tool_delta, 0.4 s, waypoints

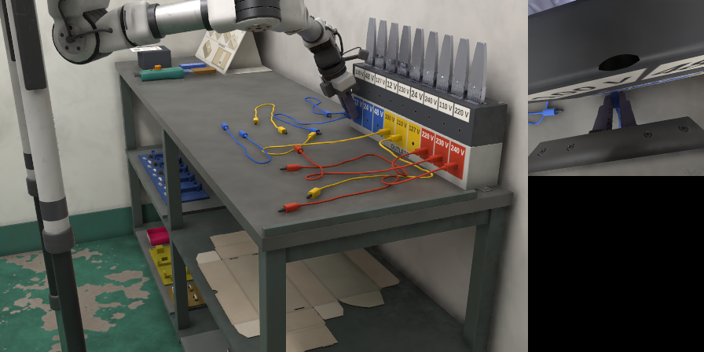R 225 440 1586, 41 90 16, 36 0 -93, 13. Base. Camera 489, 0 36 93, 100 1 0

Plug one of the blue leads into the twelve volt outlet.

R499501500500500500522 B500500500
